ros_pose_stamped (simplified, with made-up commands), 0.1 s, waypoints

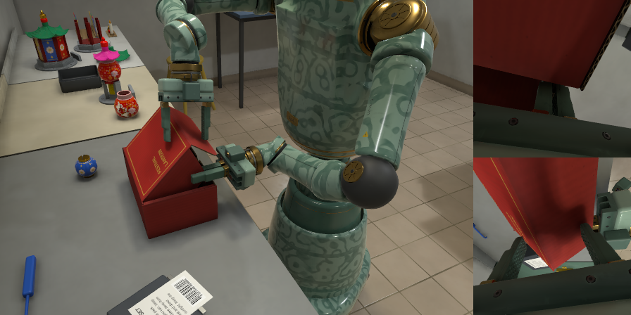R 485 92 198, 17 35 -92, -98 -1 -19, 76. L 488 152 126, 100 5 2, -5 100 -7, 3. Base. Camera 663 776 599, -33 -76 -55, -92 40 0
right_pose: {position: {x: 0.4847, y: 0.0921, z: 0.1980}, orientation: {x: -0.708, y: 0.679, z: 0.059, w: 0.188}}
right_gripper: {position: 0.0758}
left_pose: {position: {x: 0.4884, y: 0.1515, z: 0.1263}, orientation: {x: -0.043, y: 0.698, z: -0.005, w: 0.715}}
left_gripper: {position: 0.0027}
base: {forward: 0.0000, left: 0.0000, turn_left: 0.000}

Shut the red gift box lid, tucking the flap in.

right_pose: {position: {x: 0.4811, y: 0.0924, z: 0.2068}, orientation: {x: -0.709, y: 0.674, z: 0.047, w: 0.202}}
right_gripper: {position: 0.0757}
left_pose: {position: {x: 0.4875, y: 0.1522, z: 0.1262}, orientation: {x: -0.045, y: 0.700, z: -0.006, w: 0.713}}
left_gripper: {position: 0.0046}
base: {forward: 0.0001, left: 0.0001, turn_left: 0.000}
